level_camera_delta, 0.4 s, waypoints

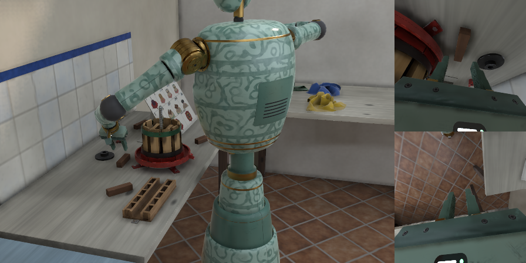R 280 492 2130, 0 100 1, -96 0 29, 23. L -364 732 1763, 12 89 43, -97 1 25, 48. Base. Camera 821, -1 35 94, 100 2 0

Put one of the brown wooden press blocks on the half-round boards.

R500500500 L501567499506498498500 B500500500
